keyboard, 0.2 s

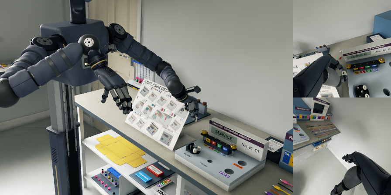R -93 436 970, 0 100 0, 82 0 -57, 96, tips 15 -12 123, 21 106 124, 4 106 125, -13 107 122, -28 104 102. L 265 681 1383, 25 96 -15, -55 1 -84, 2, tips 16 -36 124, 16 -61 126, 7 -45 62, -10 -42 56, -22 -42 51. Base. Camera 894, 1 39 92, 100 -3 0

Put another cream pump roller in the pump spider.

L> a10 f42 s30 q1 x2
